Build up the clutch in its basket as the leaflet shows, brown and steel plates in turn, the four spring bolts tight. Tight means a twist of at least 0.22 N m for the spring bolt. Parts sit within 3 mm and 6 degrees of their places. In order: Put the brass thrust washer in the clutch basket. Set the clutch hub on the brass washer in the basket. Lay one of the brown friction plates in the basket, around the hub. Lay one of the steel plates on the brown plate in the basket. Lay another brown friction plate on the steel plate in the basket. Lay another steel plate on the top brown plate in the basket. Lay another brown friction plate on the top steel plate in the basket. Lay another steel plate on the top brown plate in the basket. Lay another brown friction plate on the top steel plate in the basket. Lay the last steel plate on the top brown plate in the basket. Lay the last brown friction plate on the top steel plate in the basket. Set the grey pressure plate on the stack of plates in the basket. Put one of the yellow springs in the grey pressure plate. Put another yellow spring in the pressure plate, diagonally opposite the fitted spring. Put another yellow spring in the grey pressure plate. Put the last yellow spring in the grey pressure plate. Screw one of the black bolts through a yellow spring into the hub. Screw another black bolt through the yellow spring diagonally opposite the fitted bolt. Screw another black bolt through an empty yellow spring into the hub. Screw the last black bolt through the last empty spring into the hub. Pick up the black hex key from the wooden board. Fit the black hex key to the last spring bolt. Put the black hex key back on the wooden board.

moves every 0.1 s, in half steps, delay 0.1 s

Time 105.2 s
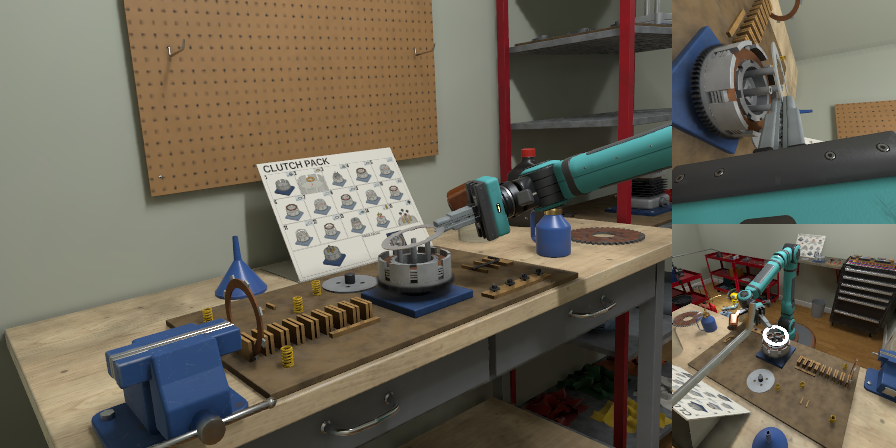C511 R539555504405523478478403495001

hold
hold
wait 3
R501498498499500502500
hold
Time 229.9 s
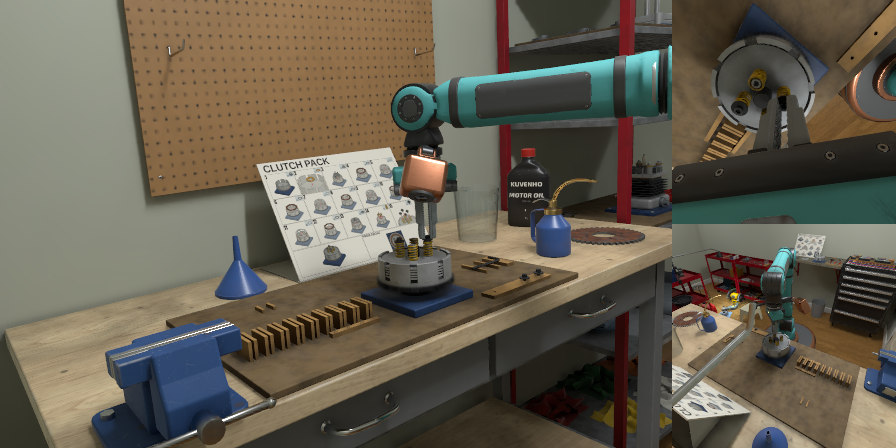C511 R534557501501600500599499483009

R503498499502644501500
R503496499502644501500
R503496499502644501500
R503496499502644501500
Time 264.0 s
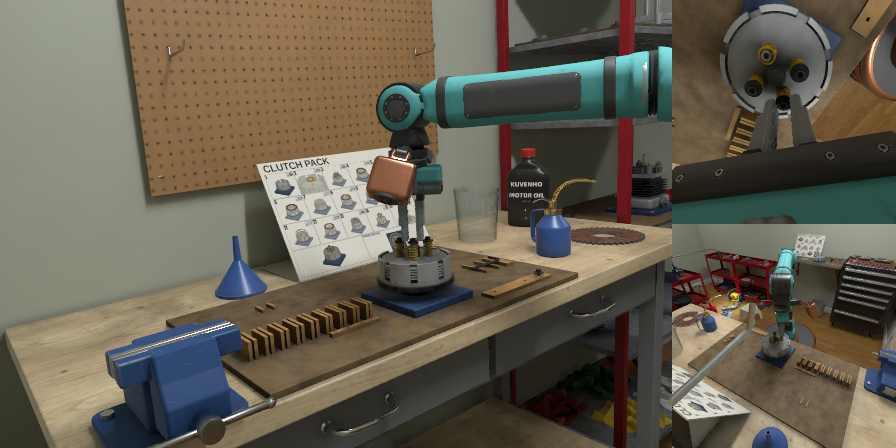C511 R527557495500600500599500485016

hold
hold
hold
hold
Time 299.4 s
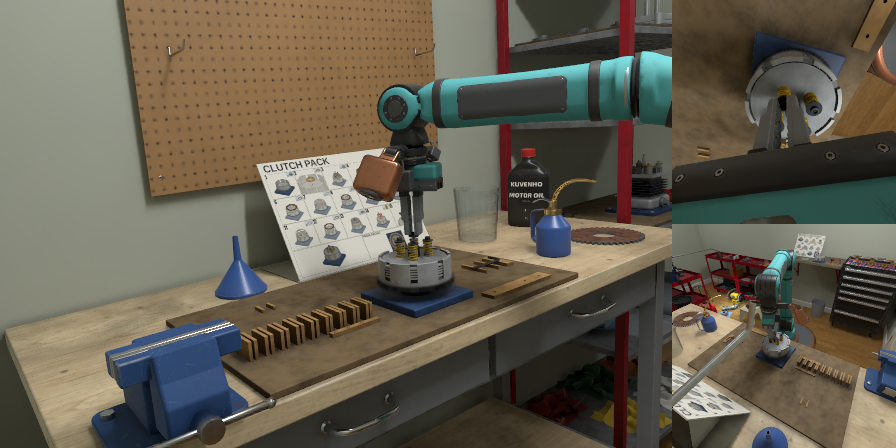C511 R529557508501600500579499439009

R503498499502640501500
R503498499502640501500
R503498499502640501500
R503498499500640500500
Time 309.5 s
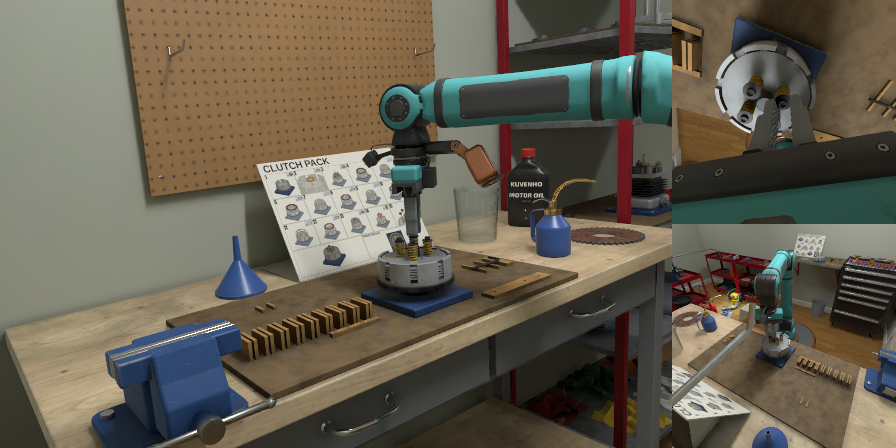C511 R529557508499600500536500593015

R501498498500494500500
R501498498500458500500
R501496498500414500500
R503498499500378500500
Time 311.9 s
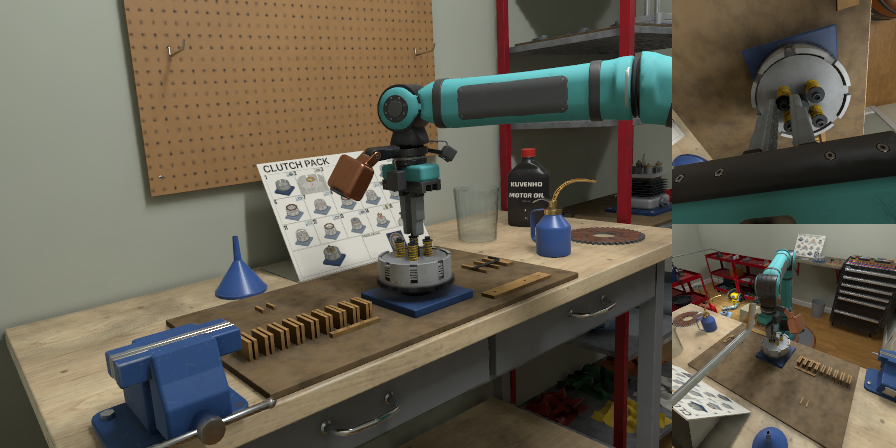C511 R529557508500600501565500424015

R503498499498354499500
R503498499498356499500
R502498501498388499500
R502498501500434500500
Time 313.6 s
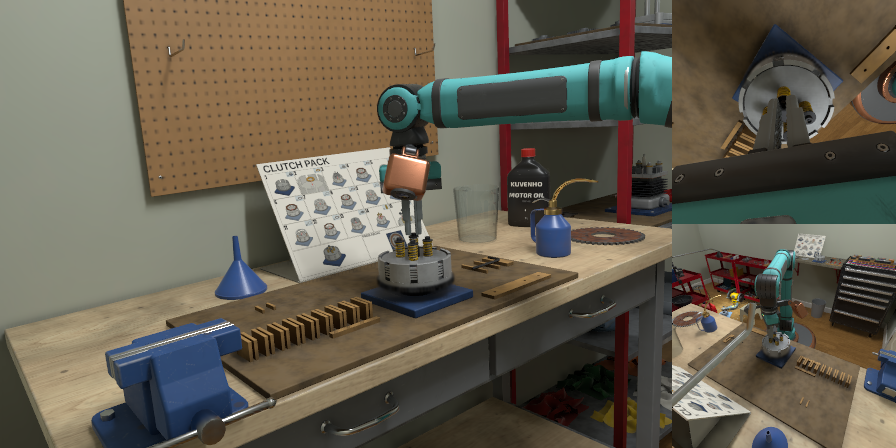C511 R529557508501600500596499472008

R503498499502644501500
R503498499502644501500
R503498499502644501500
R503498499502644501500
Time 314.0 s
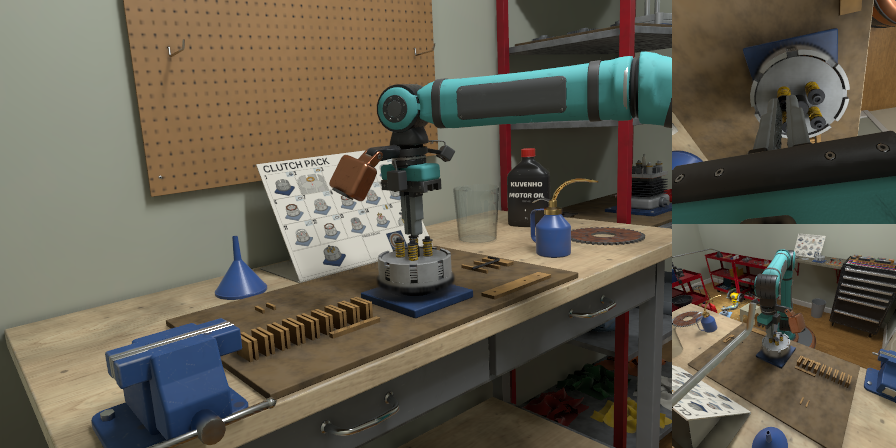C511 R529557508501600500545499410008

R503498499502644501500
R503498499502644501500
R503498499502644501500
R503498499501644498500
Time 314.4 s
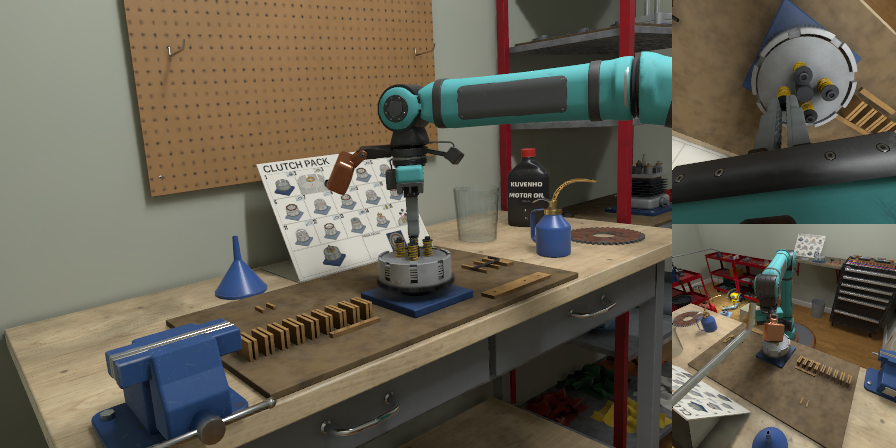C511 R529557508500600499464499407008

R502498501501644498500
R502498501501646498500
R502498501501646498500
R503498499501646498500
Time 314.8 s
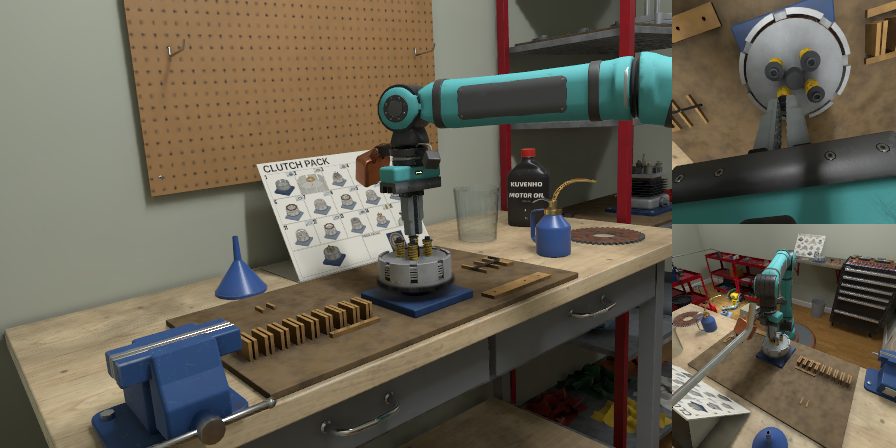C511 R529557508500600499411500454008

R503498499501644498500
R503498499501644498500
R504498501501644498500
R504498501501644498500
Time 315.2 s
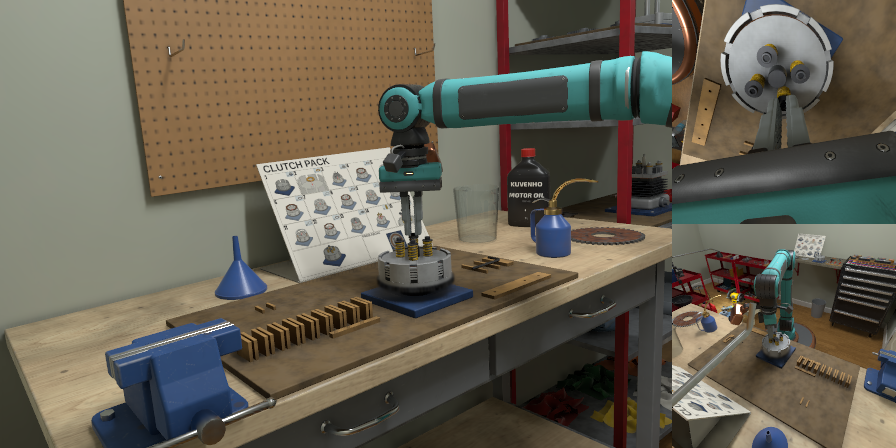C511 R529557508499600499406500535008

R504498501501644498500
R504498501498644499500
R504498501498644499500
R504498501498644499500
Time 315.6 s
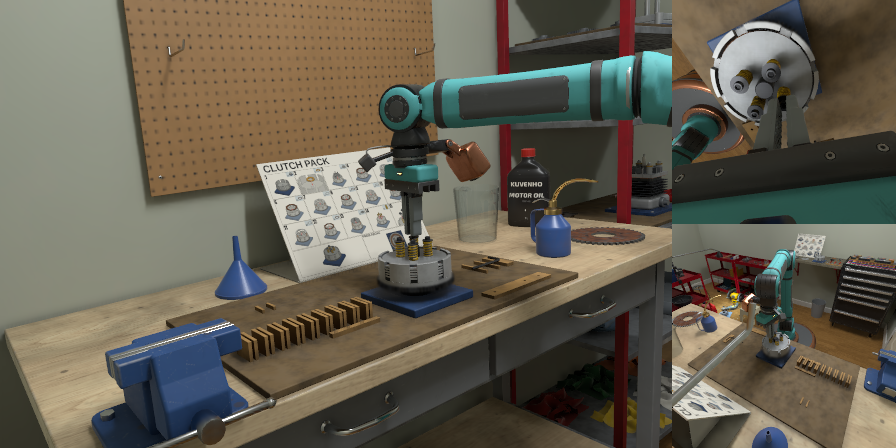C511 R529557508499600500472500596008

R504498501498638499500
R504498501498600499500
hold
hold
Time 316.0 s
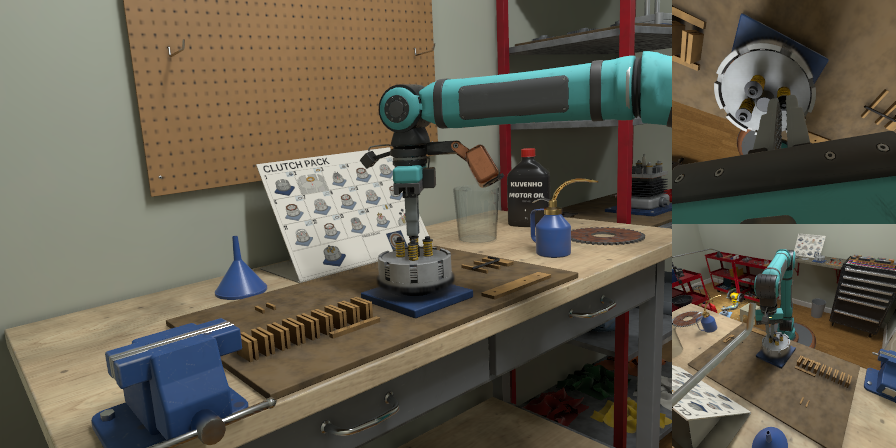C511 R529557508499600500531500595008

hold
hold
R503498499501500498500
hold
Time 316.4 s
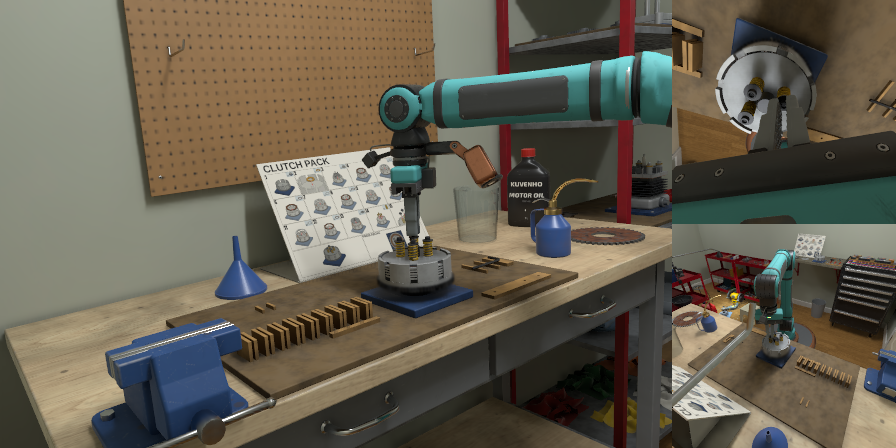C511 R529557508499600500536500593008

hold
hold
R504498501500500500510
R504498501500500500507
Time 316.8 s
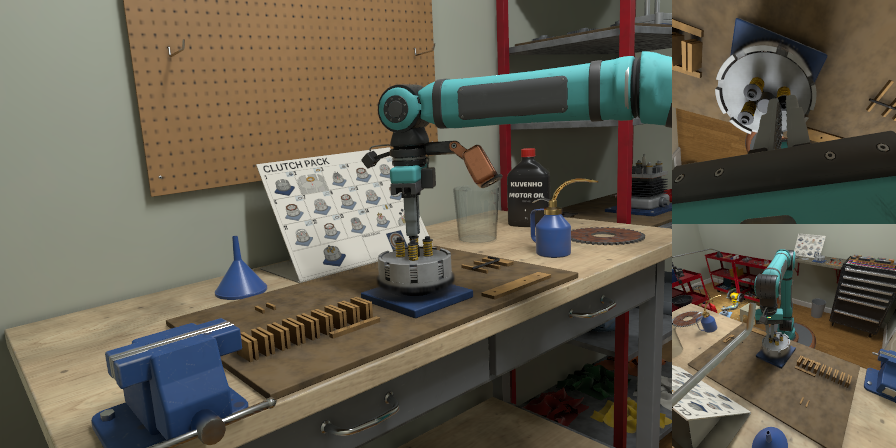C511 R529557508500600500536500593008

hold
hold
R501496498500474500500
R501496498500430500500
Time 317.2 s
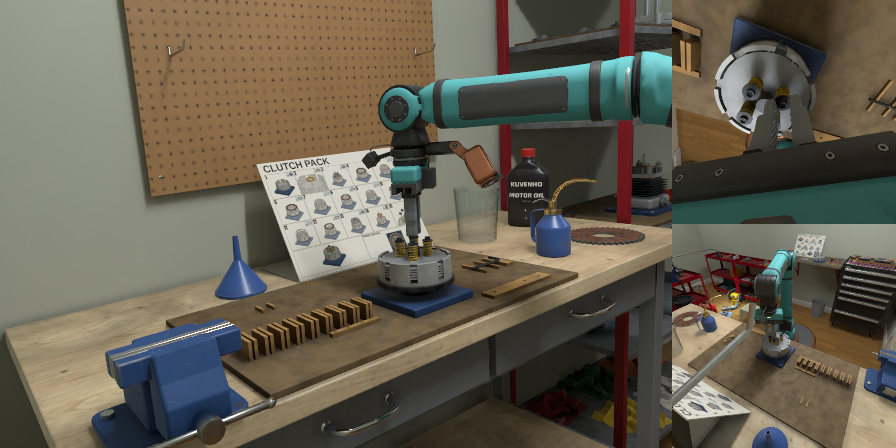C511 R529557508500600500535500593015

R503498499500390500500
R503498499500368500500
R503498499500358500500
R503498499500356500500
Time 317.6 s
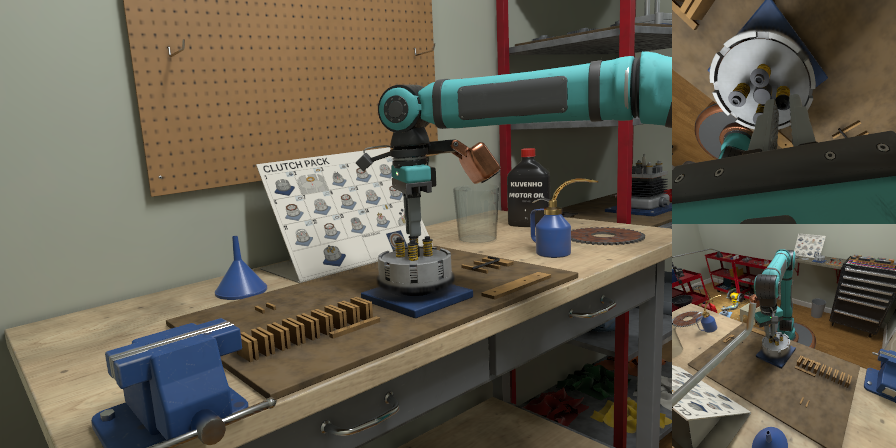C511 R529557508500600500467500594015

R503498499500356500500
R503496499499356502500
R503496499499356502500
R503496499501356503500
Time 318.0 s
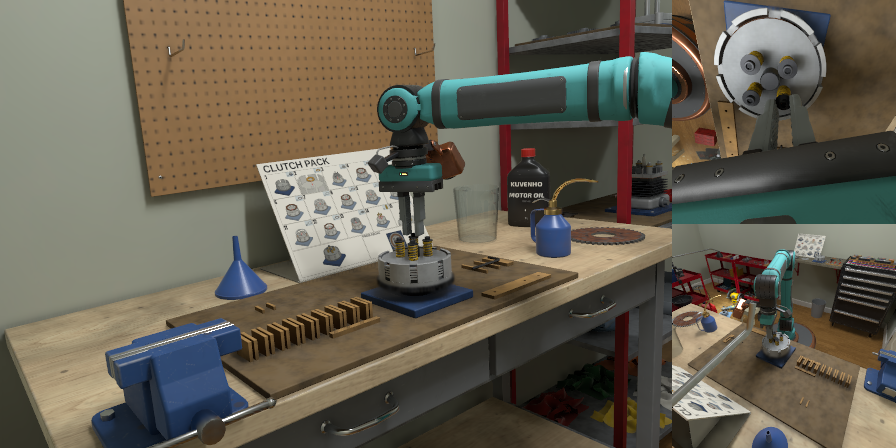C511 R529557508500600499408501539015

R503498499501356503500
R504498498502354501500
R504498498500354500500
R503498499500356500500
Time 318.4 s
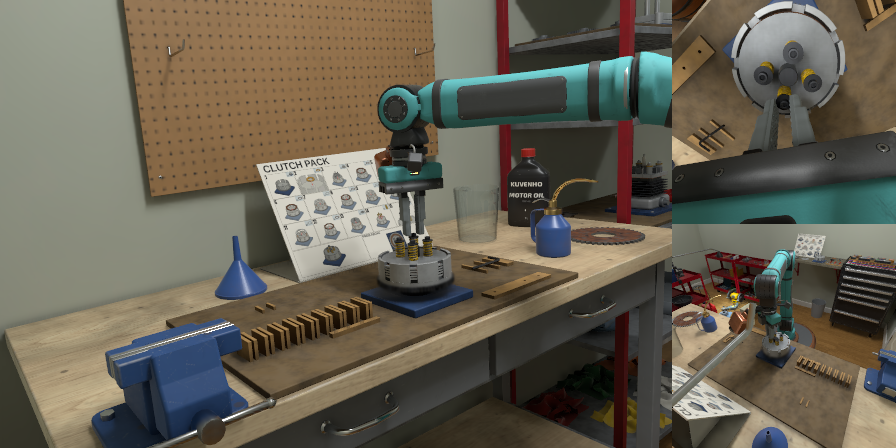C511 R529557508501600500405500468015

R503496499499356502500
R503496499499356502500
R503496499499356502500
R503498499499356502500
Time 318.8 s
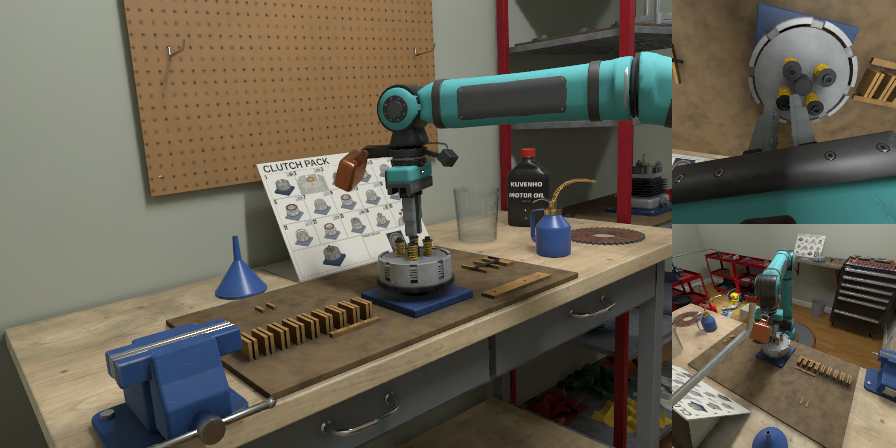C511 R529557508501600500470500405015

R502498501499356502500
R503498499499356502500
R503498499500354500500
R503498499500354500500
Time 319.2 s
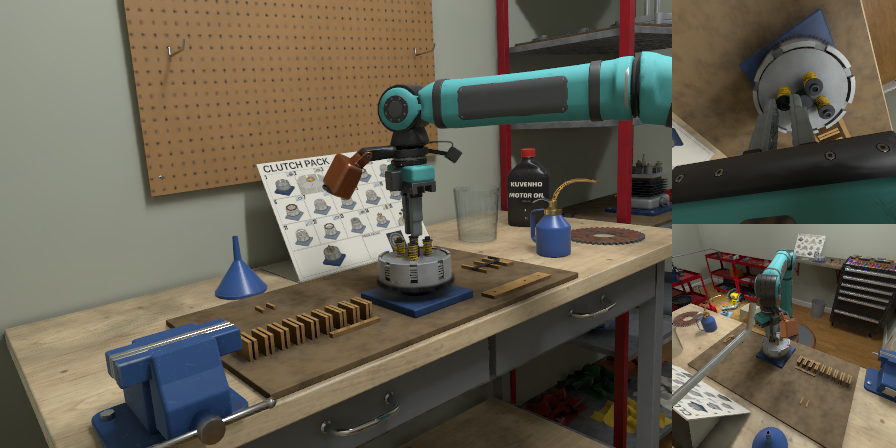C511 R529557508500600500541500409015

R503498499500356500500
R502496501500356500500
R502496501498356499500
R500496500498372499500
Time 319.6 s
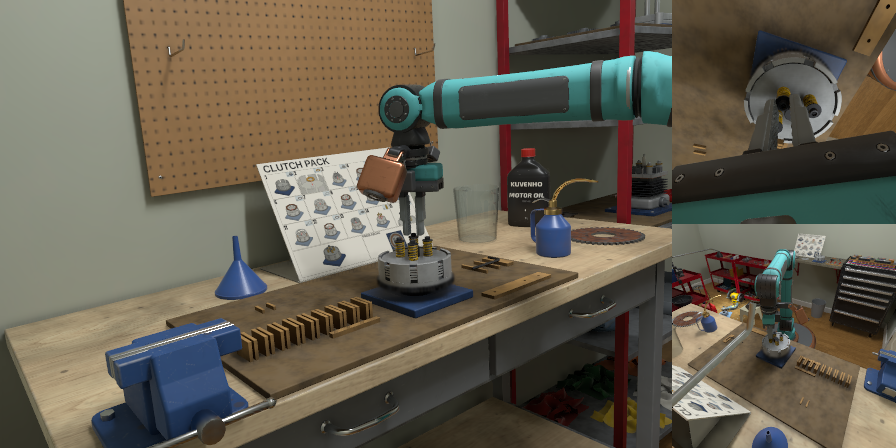C511 R529557508500600501595500469015

R501498498498416499500
R503498499500458500500
hold
hold
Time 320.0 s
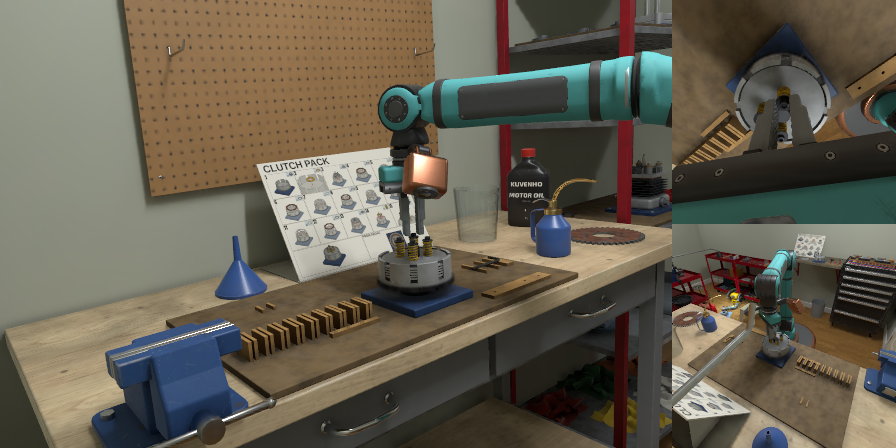C511 R529557508500600500599500515015

hold
R503498499500500500485
hold
hold
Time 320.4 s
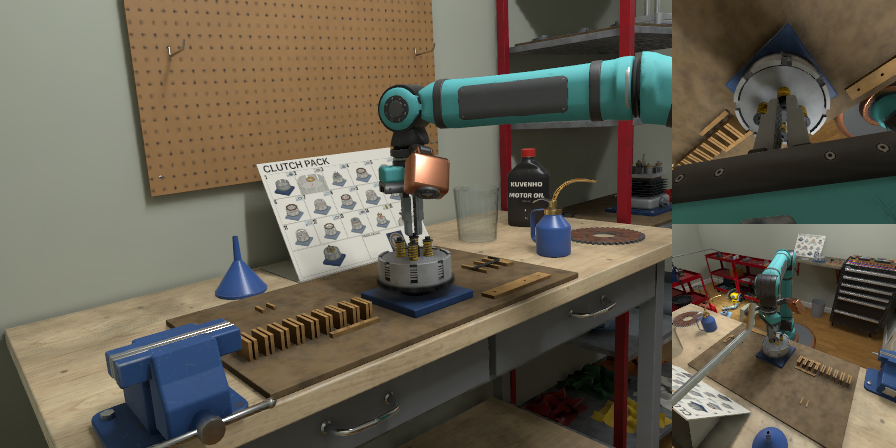C511 R529557508500600500599500516008

hold
R503498499500504500500
R503498499500538500500
R503498499500582500500
R503498499500620500500
R503498499500636500500
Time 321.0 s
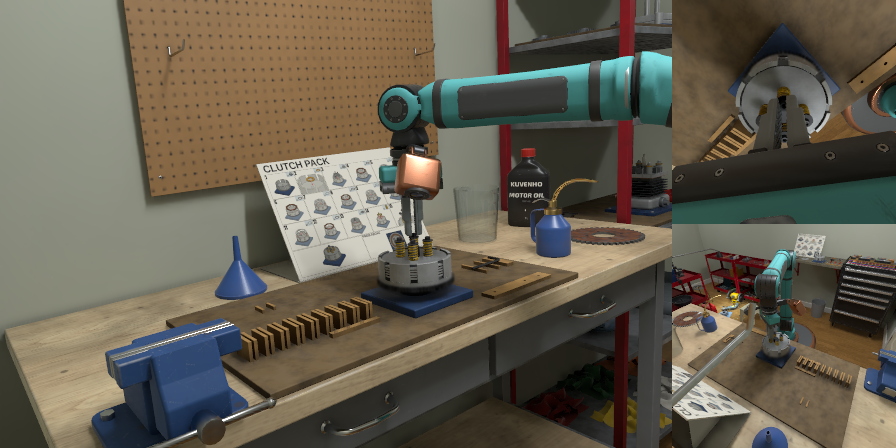C511 R529557508500600500599500489008

R503498499502642501500
R503498499502644501500
R503498499502644501500
R503498499502644501500
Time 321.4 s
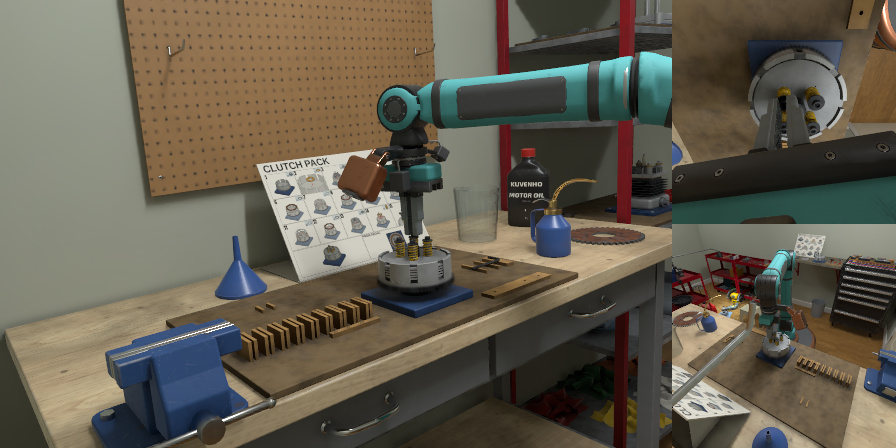C511 R529557508501600500560499420008

R503498499502644501500
R503498499502644501500
R503498499502644501500
R503498499503646499500
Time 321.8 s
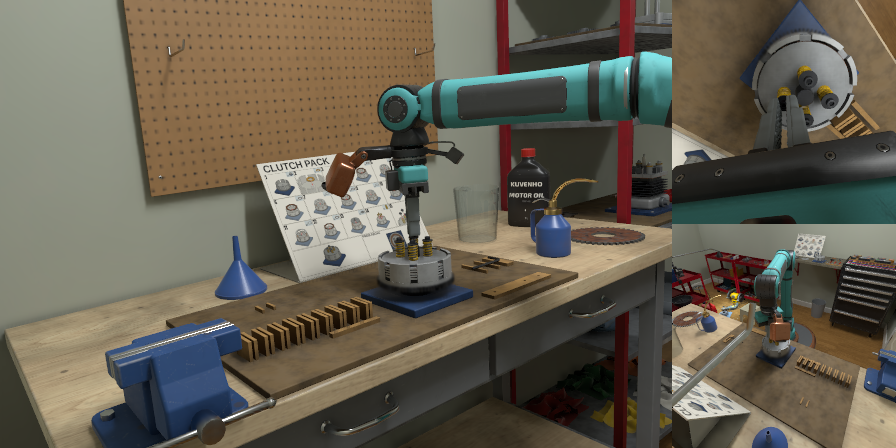C511 R529557508500600499482499402008

R502498501501646498500
R502498501501646498500
R502498501501644498500
R503498499503644499500
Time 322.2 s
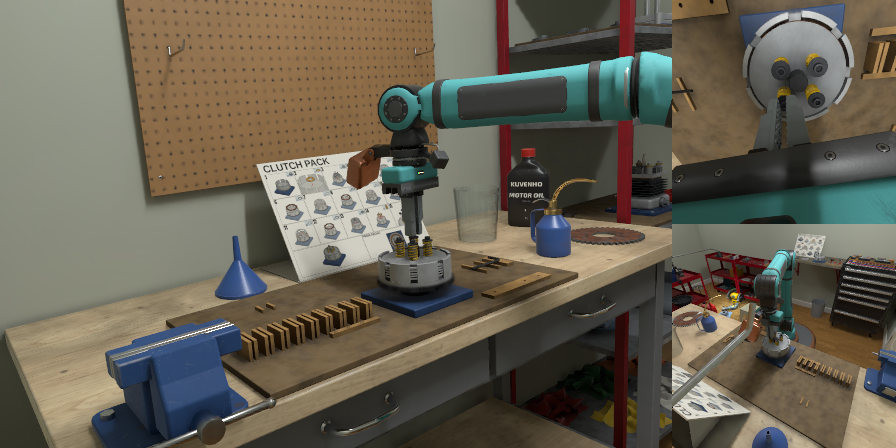C511 R529557508500600499421500439008

R503498499503644499500
R503498499501644498500
R502498501500644500500
R503498502500644500500
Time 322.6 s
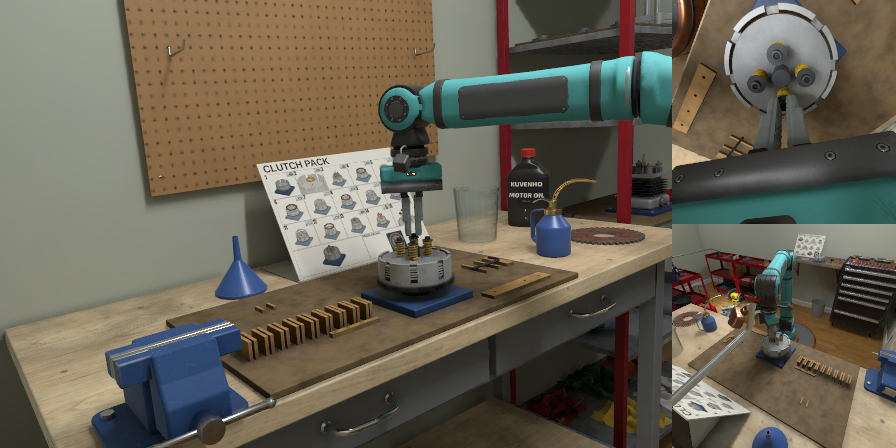C511 R529557508500600500401500517008

R504498501500644500500
R504498501501646498500
R504498501499646497500
R504498501498644499500
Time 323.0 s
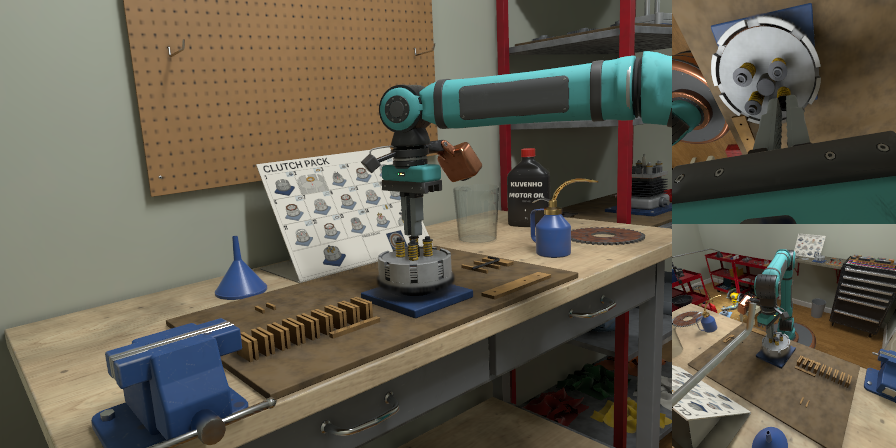C511 R529557508499600500446499584008

R504498501498644499500
R504498501500616500500
R504498501500572500500
hold
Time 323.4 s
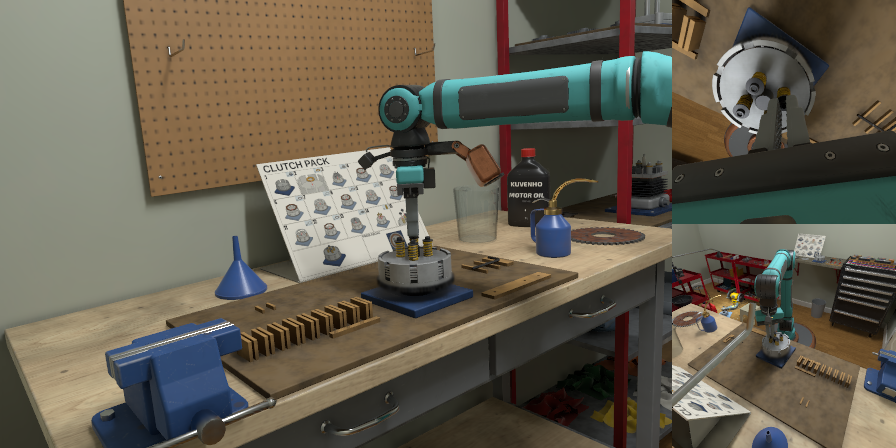C511 R529557508499600500523500597008

hold
hold
hold
R503498499500500500510
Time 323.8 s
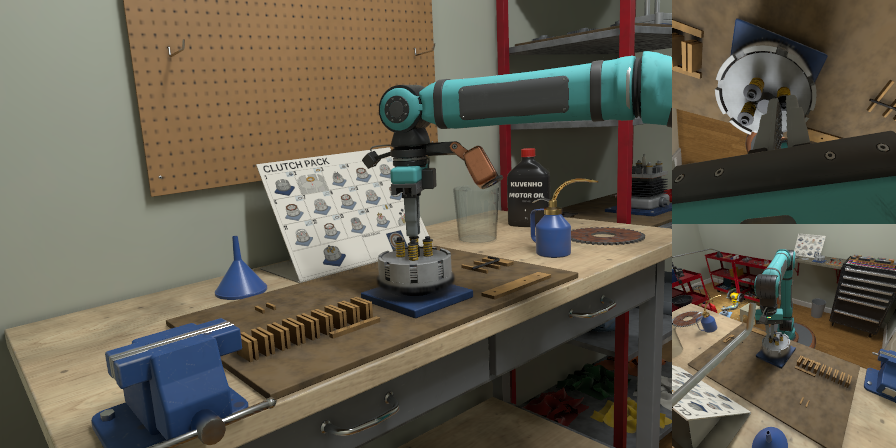C511 R529557508499600500536500593008

R503498499500498500507
R503498499
hold
R503498499500490500500
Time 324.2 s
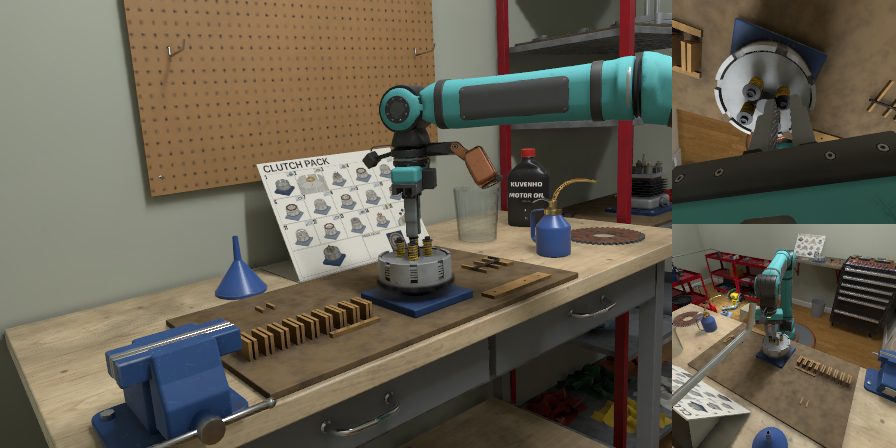C511 R529557508499600500536500593015

R503498499500450500500
R503498499500406500500
R503496499500374500500
R503496499500360500500
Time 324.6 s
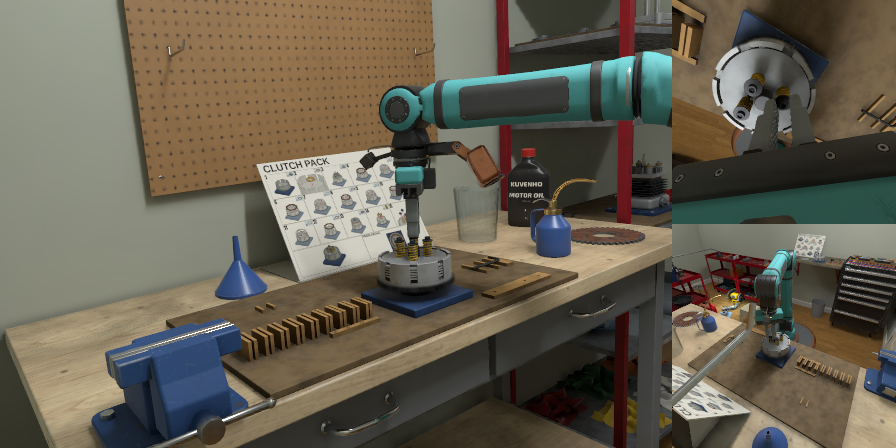C511 R529557508499600500514500599015

R503496499500356500500
R503498499500356500500
R503498499502356501500
R503498499502356501500
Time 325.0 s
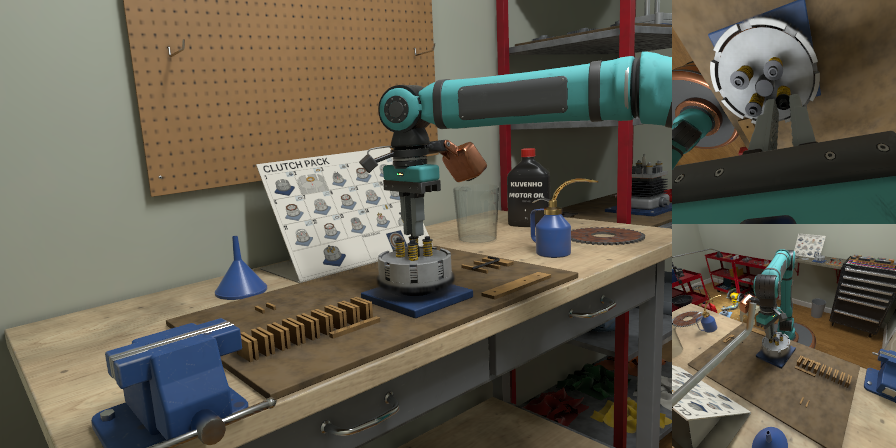C511 R529557508500600499438501578015

R503498499502356501500
R503498499500356500500
R501498498500354500500
R503496499500354500500
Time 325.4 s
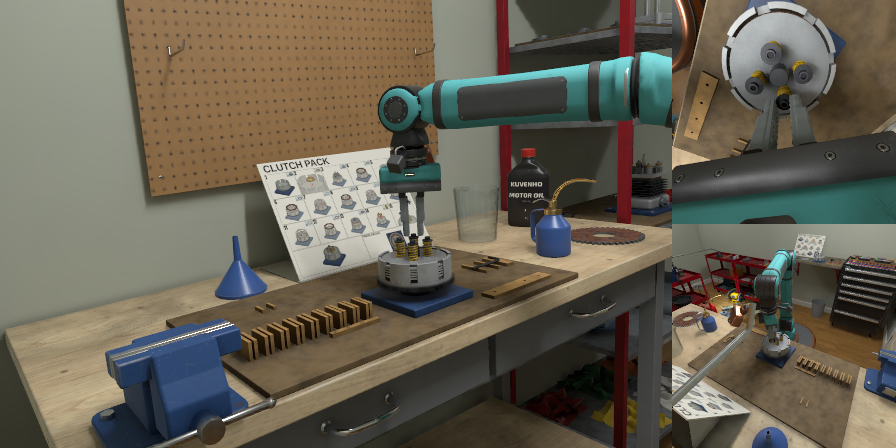C511 R529557508501600499400501497015

R503496499499356502500
R503496499499356502500
R503498499499356502500
R503498499499356502500
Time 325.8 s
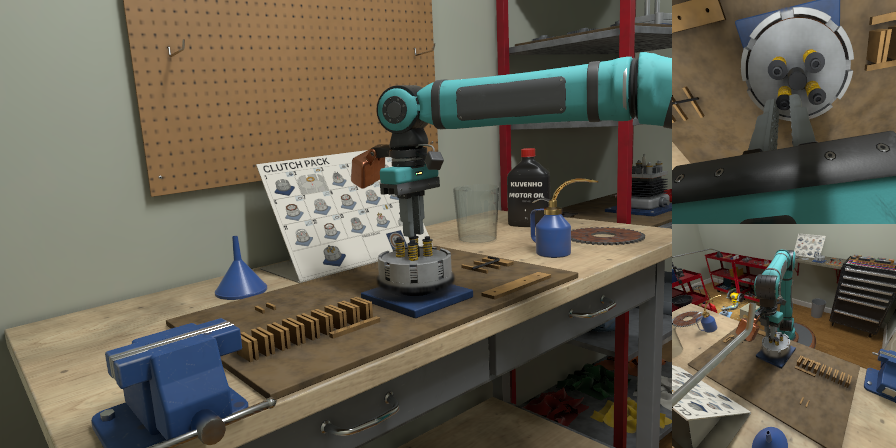C511 R529557508501600500428500431015

R503498499499356502500
R503498499499356502500
R503498499499356502500
R503496499500356500500
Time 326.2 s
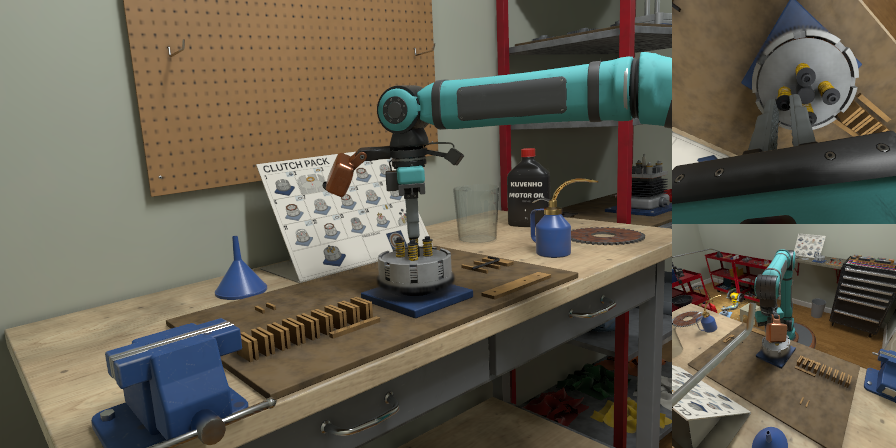C511 R529557508501600500512500401015

R503496499500354500500
R503496499500354500500
R503498499498356499500
R503498499498356499500
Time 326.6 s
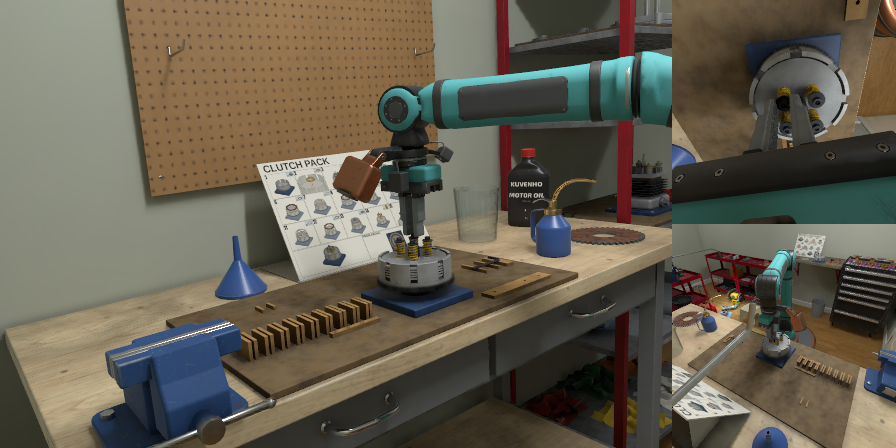C511 R529557508500600501582500443015

R502498501498360499500
R502498501500396500500
hold
R503498499500478500500
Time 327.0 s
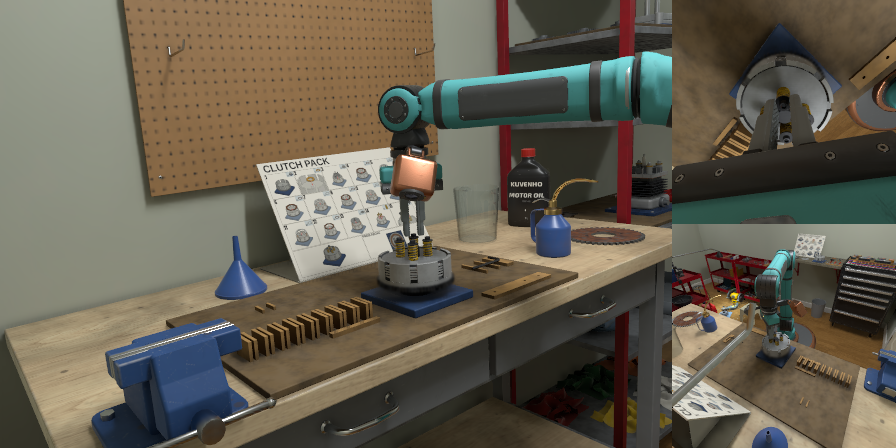C511 R529557508500600501599500511015

hold
hold
hold
R501496498500500500485
hold
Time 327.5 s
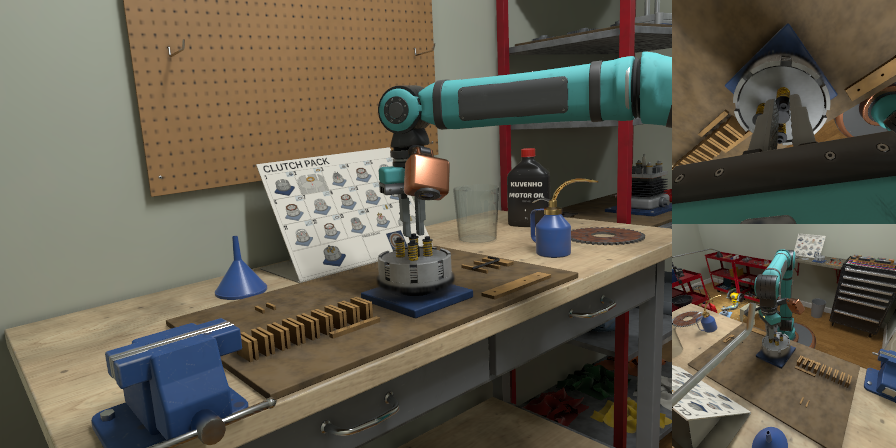C511 R529557508500600501599500516015

hold
hold
R503498499500522500500
R503498499500564500500
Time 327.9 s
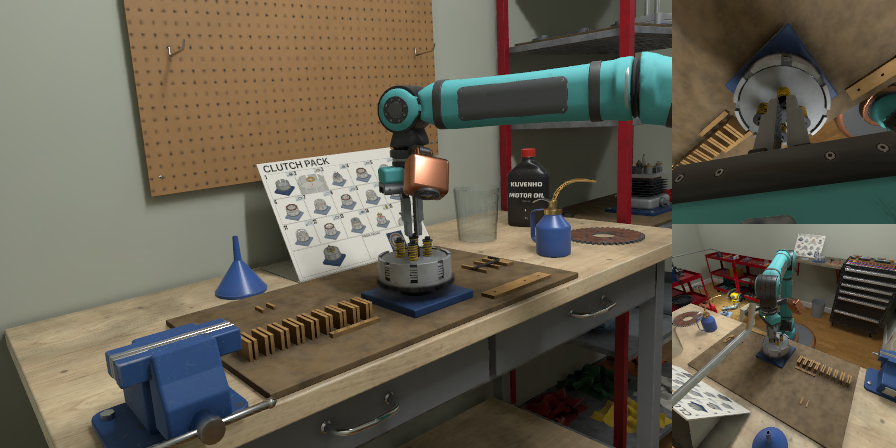C511 R529557508500600501599500516008

R503498499500604500500
R503498499500628500500
R503498499502638501500
R503498499502640501500
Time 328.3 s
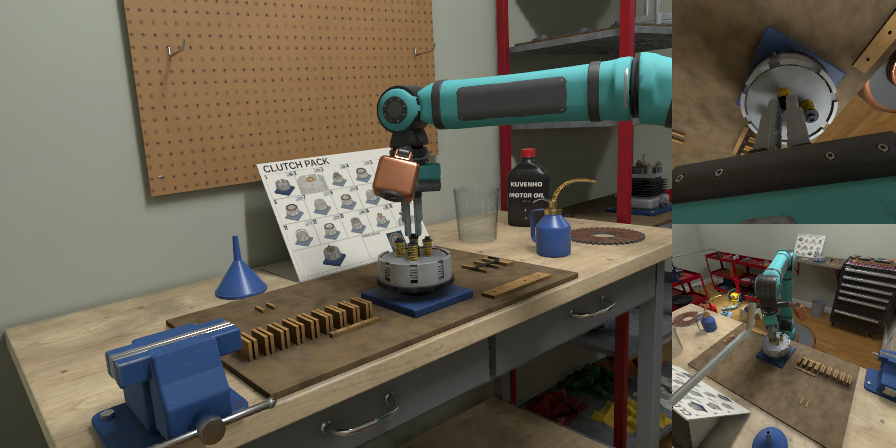C511 R529557508501600500592499460008

R503498499502642501500
R503496499502642501500
R503496499502642501500
R501496498502642501500
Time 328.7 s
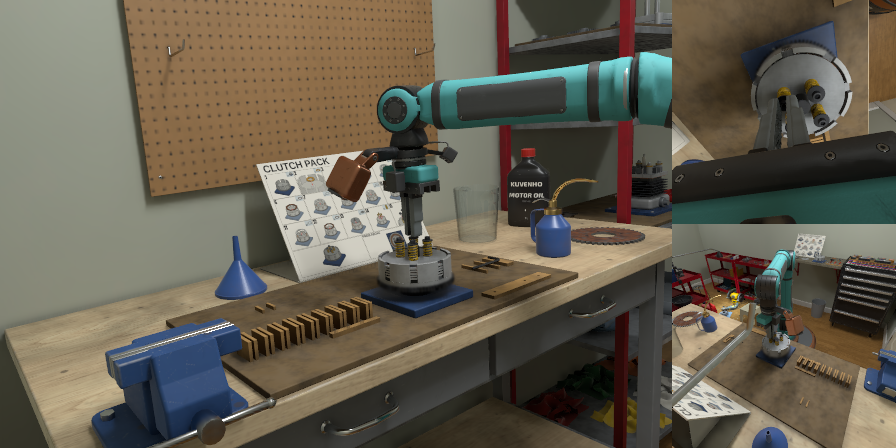C511 R529557508501600500543499410008

R501496498502642501500
R501496498502642501500
R503496499502640501500
R503496499502640501500
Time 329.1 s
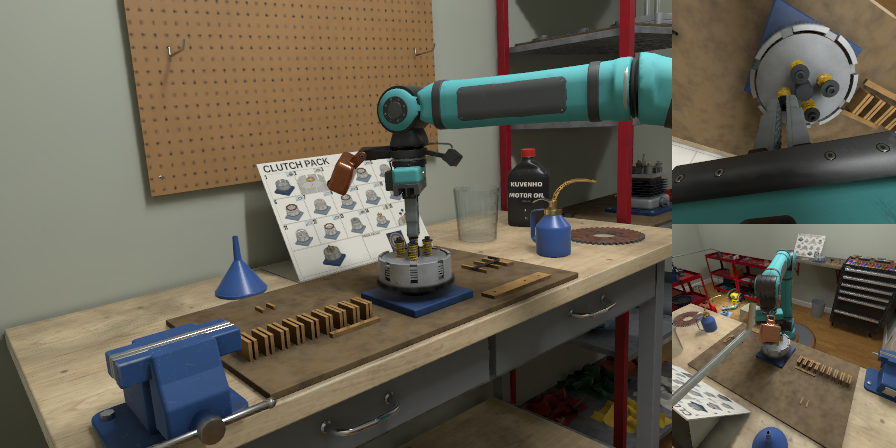C511 R529557508501600499464500407008

R503496499500642500500
R503496499501642498500
R503496499501642498500
R503496499501642498500
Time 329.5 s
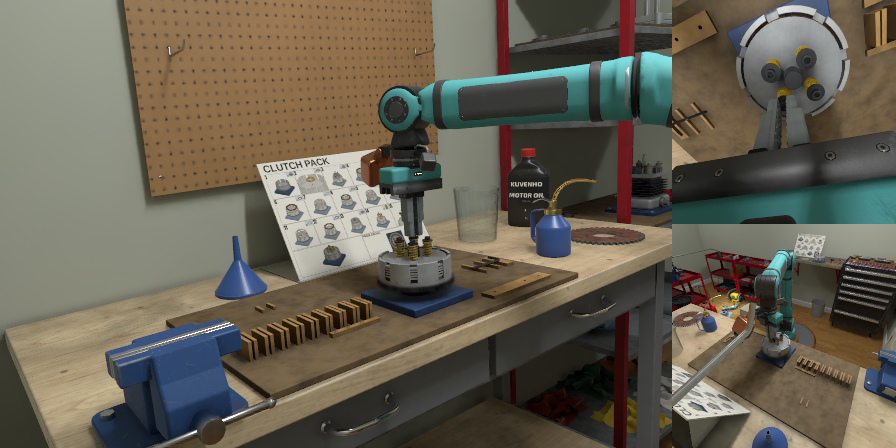C511 R529557508500600499404500472008

R503496499500642500500
R503496499500642500500
R503496499500642500500
R503496499498640499500
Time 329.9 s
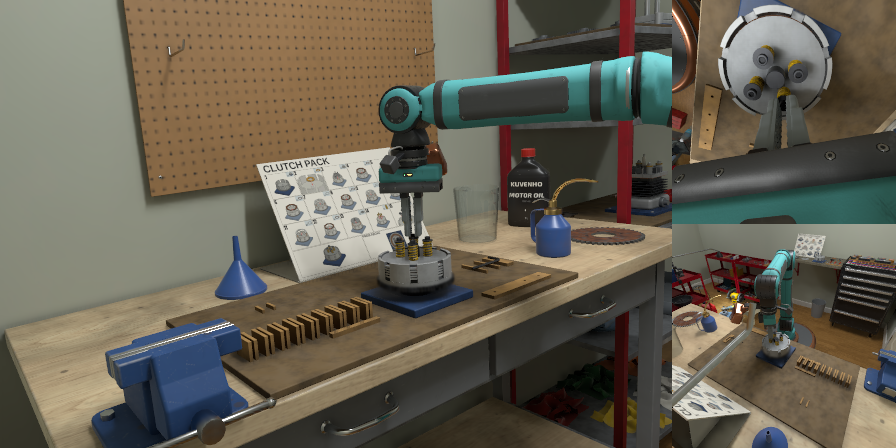C511 R529557508499600500414499551008

R503496499498620499500
R503496499498578499500
hold
hold
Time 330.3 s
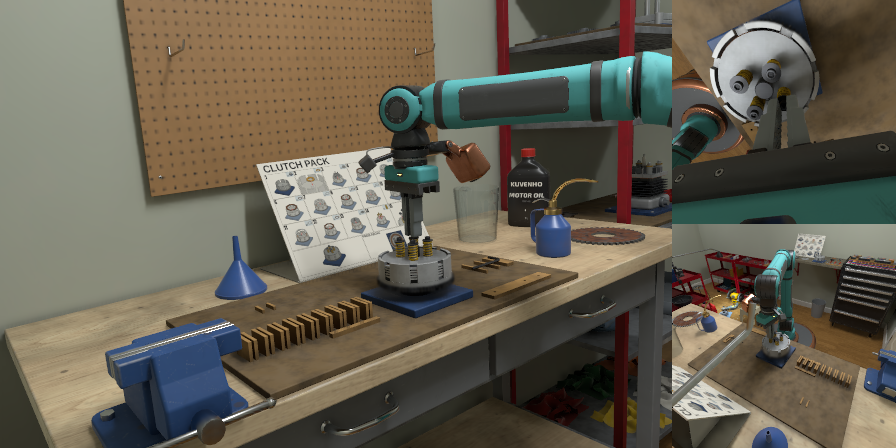C511 R529557508499600500456500590008

hold
R503496499500502500500
hold
hold
R503496499500500500510
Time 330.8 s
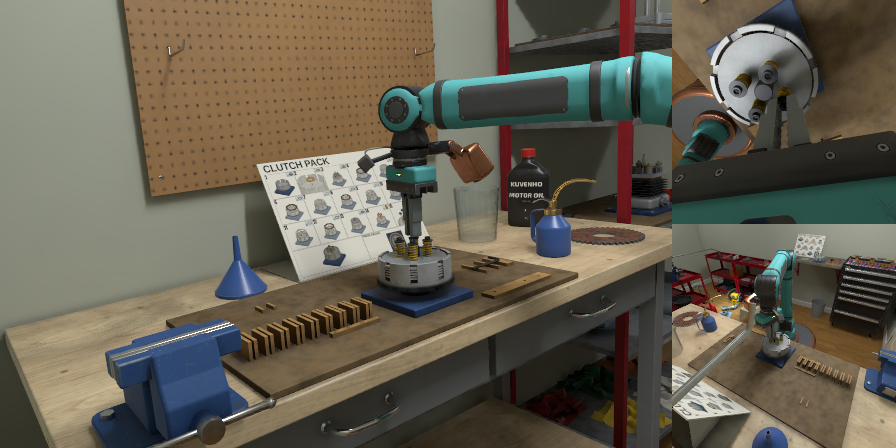C511 R529557508500600500462500592009

R503496499500500500508
hold
hold
R503496499
R504480501500498500500
